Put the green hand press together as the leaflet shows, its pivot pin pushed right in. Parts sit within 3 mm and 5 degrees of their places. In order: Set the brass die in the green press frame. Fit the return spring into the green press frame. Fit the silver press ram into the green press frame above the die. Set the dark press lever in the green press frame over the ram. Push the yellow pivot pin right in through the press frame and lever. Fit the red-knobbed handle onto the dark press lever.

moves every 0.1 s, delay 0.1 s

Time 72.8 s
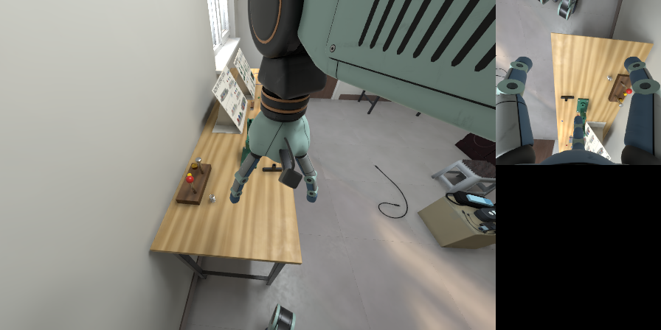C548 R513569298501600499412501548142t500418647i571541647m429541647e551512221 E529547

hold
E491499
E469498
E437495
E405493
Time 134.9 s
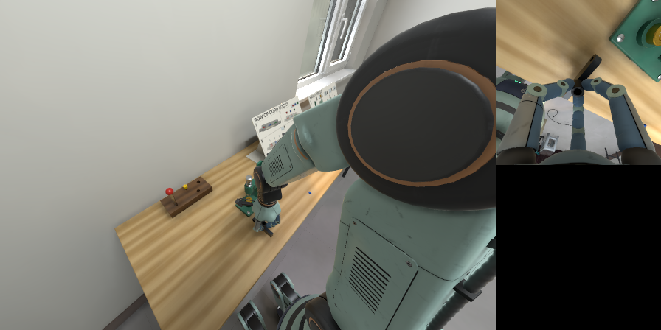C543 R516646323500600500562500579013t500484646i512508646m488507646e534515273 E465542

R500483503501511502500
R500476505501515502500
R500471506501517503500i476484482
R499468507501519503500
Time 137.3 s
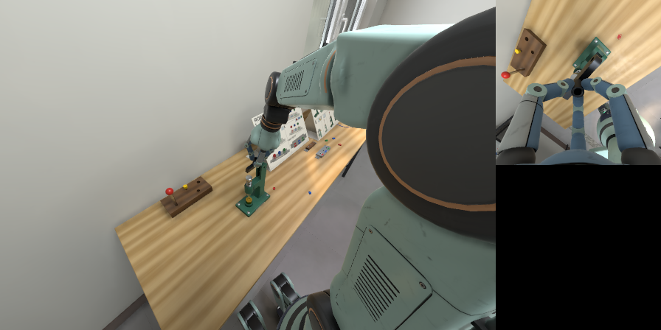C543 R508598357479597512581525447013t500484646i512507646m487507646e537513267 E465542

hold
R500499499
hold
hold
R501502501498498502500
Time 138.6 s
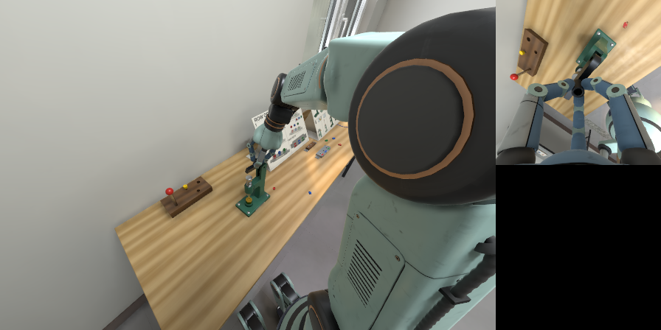C543 R508600358472596505573524436013t500485646i513506646m488508646e536514272 E465542

R496503503492500492500
R495505504492495490500
R495507504493492489500i474486482
R496509501499493489500
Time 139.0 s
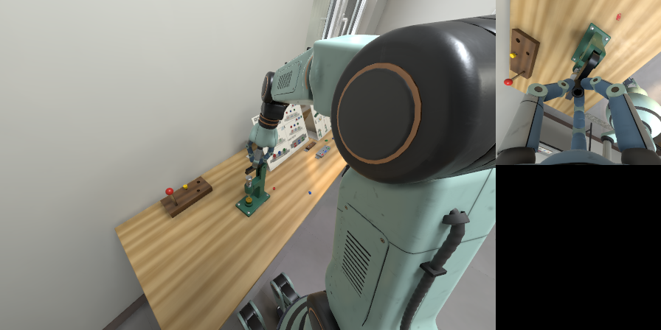C543 R507601358483598495574510434013t500485646i513506646m488509646e534516279 E465542

R496511498506494491500
R497509497508496493500
R499506498506497494500
R501503500
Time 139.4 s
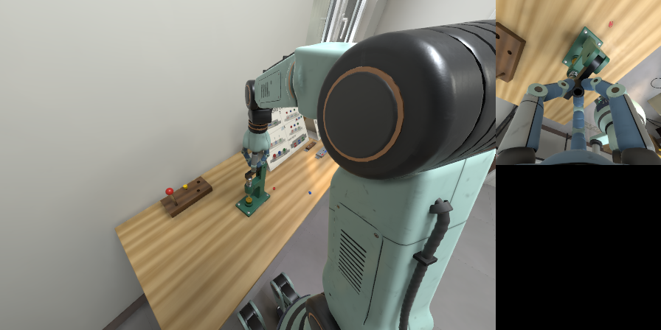C543 R506606358497600499580502440013t500485646i512507646m487508646e533517280 E465542

R501501501
R501500501
hold
R501500501
hold
Rt500516492i481489488m520489488
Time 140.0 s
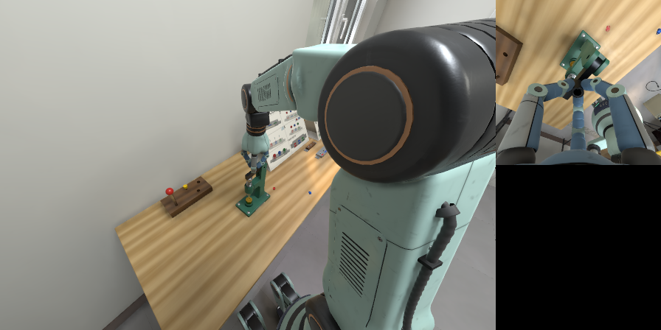C543 R507607359500600501581501442013t500485646i512507646m487507646e533516279 E465542

Rt500506498i493496497m507496497
Rt500499500i501500500m499501500
Rt500497500i503501500m498502500
Rt500495499i505502499m497503499
Rt500489500i512506500m492506500
Rt500491500i510505501m491505500
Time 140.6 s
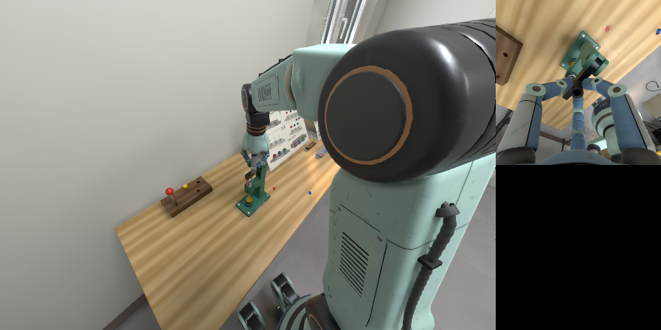C543 R507606359500600501581501442020t500481646i514508646m484509646e533516279 E465542

Rt500495500i507504501m494503500
Rm498501500
hold
R500499500
R500493500
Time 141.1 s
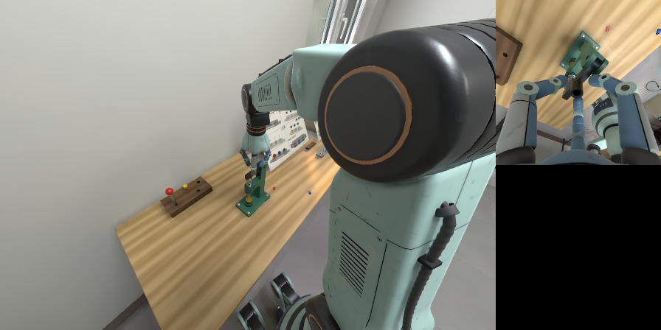C543 R507607359500600501581501442038t500473646i523513647m476513646e533516279 E465542

R498486500501498500500
R492484502501493500500
R485486504500487499500
R478492507499481499500
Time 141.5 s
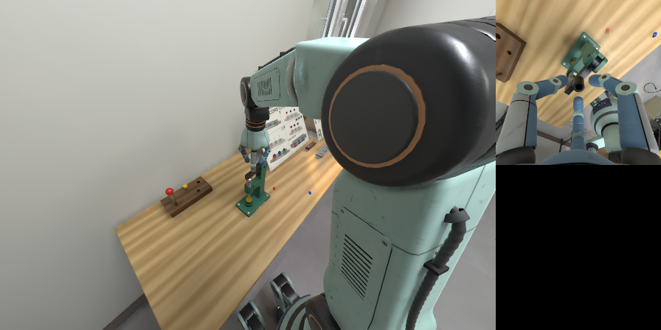C543 R505602359500600502584502446038t500473646i524513647m476513646e533516278 E465542

R475499508499478500500
R472502508500476500500
R471502507500477500500
R471502507500477500500
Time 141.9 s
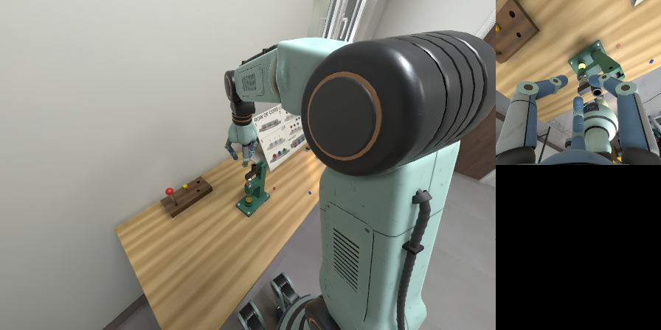C543 R494600362500600501597500475038t500473646i524513647m476513646e529518284 E465542

R472503508500476500500
R472504507500476500500
R472505506500477500500
R474506504500477500500
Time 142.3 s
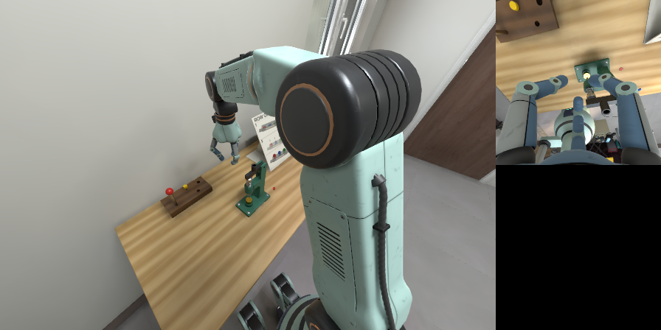C543 R482601365500600501599499511038t500473646i524513647m476513646e524522290 E465542

R475507503500477500500
R476509503500477500500
R477512503500477500500
R478514503500477500500
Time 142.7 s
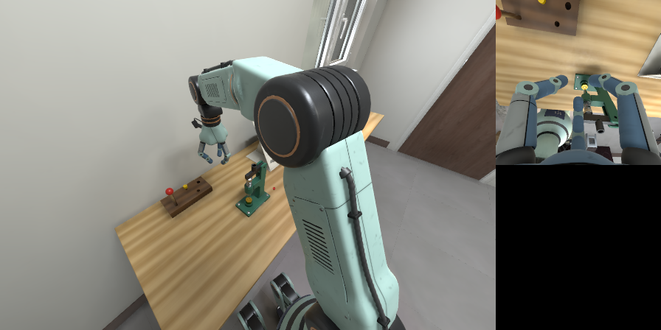C543 R471604367501600501589499545038t500473646i524513647m476513646e518527295 E465542

R478515503500477501500
R478515503500477501500
R479516503500477500500
R479516503500477500500
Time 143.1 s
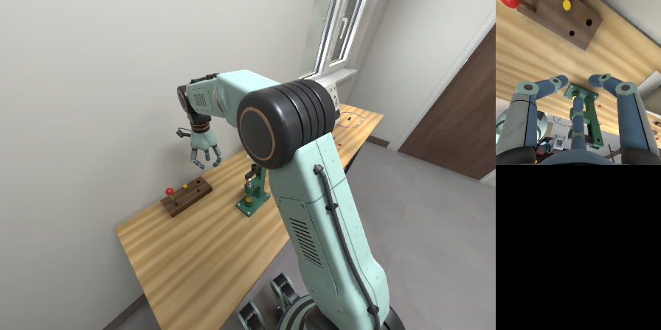C543 R461611368500600501568499574038t500473646i524513647m476513646e512532299 E465542

R479516502500477500500
R481516502500477500500
R481517502500477500500
R480519501500477500500
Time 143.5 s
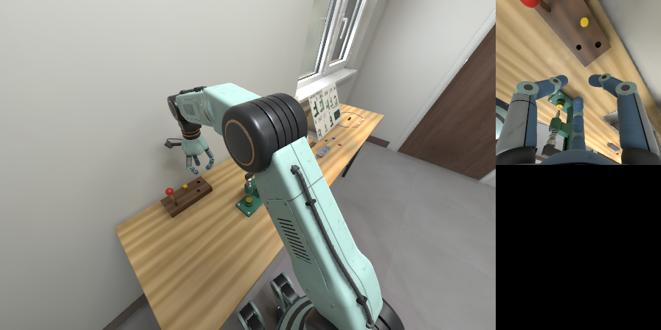C543 R451618369501600500537500593038t500473646i524513647m476513646e506538303 E465542

R479520501500477500500
R478520501500477501500
R479520501500477501500
R480521501501477500500
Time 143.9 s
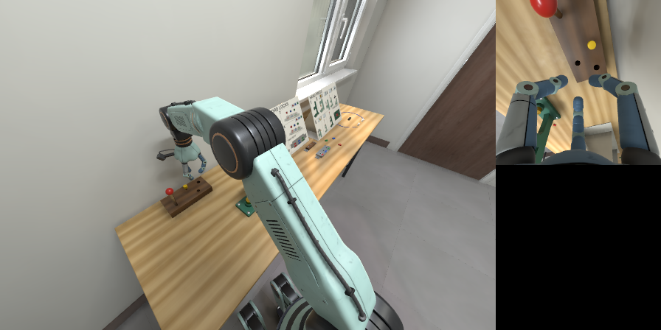C543 R442627369500600500502500600038t500473646i524513647m476513646e500545307 E465542

R480521501501477500500
R479521501500477500500
R481520501500478500500
R486516501500482501500
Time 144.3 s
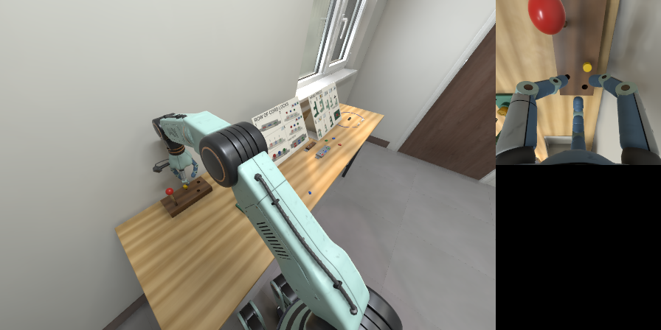C543 R432637369501600500463500593038t500473646i524513647m476513646e491556310 E465542

R491511501500488501500
R496506500500493500500
R498503500
hold
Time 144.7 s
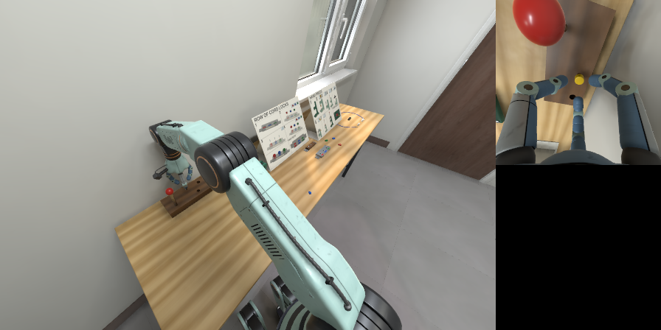C543 R429641370500600500448500586038t500473646i524513647m476513646e490559311 E465542

hold
hold
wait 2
R500506500
R500512501
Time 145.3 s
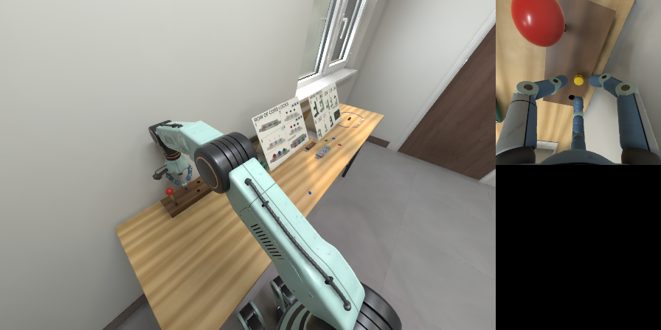C543 R429641370500600500448500586038t500473646i524513647m476513646e490559311 E465542

R500514501
R500514501
R500509500
R500504500
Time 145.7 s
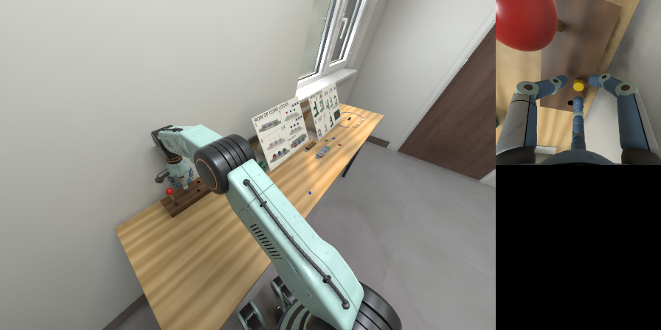C543 R428647370500600500448500586038t500473646i524513647m476513646e489561312 E465542

hold
hold
hold
Rt500511500i490494500m510494500
hold
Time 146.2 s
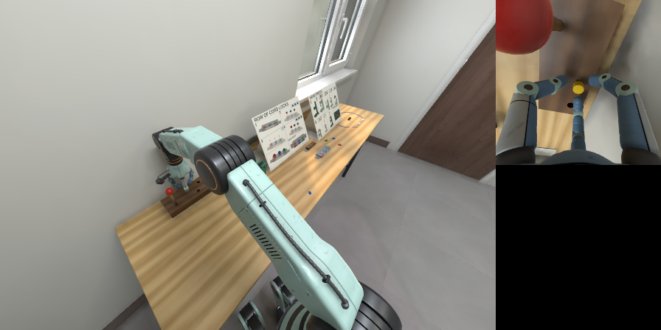C543 R428648370500600500448500586038t500473646i524513647m476513646e489562312 E465542

Rt500512500i489494500m511494500
Rt500503499i495498498m504498498
Rt500509496i487493493m512493493
Rt500516492i480488487m520488487
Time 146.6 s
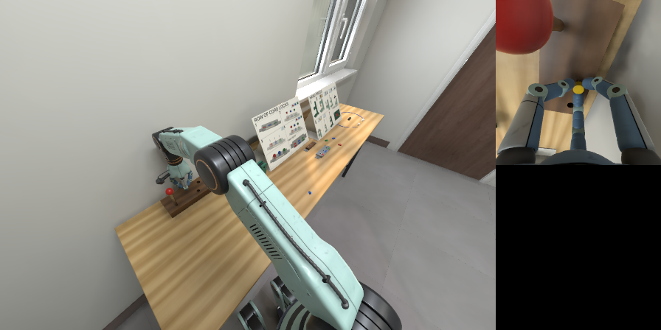C543 R428648370500600500448500586015t500485646i514508647m486508647e489562312 E465542

R500496500t500519489i476486483m524487484
R500489500t500519489m524487484
R500480500
R500473500
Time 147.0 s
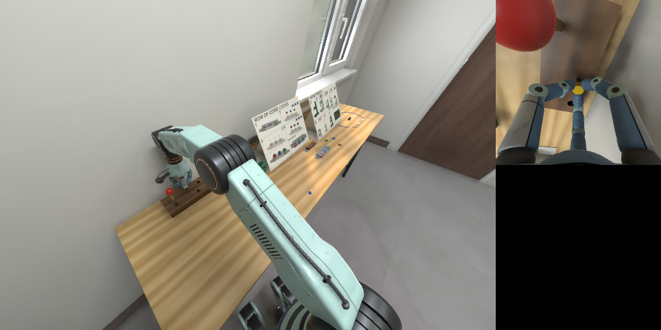C543 R429645370500600500448500586011t500487645i512507645m488507645e489560311 E465542

R500477500
R500488500
hold
hold
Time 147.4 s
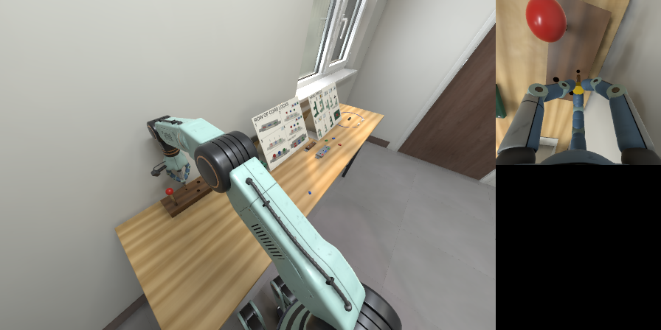C543 R428637370500600500448500586011t500487645i512507645m488507645e490558311 E465542

hold
R510495506505500501500
R520489513511501502500
R530481517515502504500
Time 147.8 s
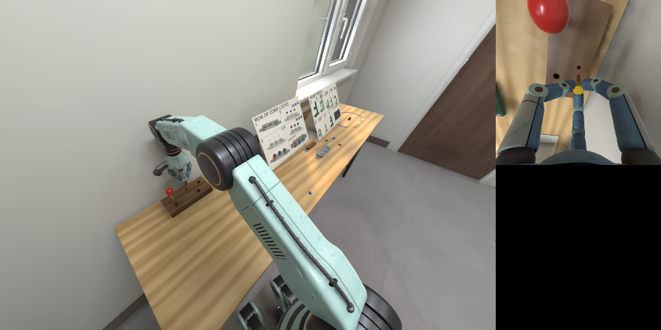C543 R431636372499600505448495586011t500487645i512507645m488507645e492556310 E465542

R535477519517501505500
R536473520518500505500
R534472520518500506500
R533473519518500507500
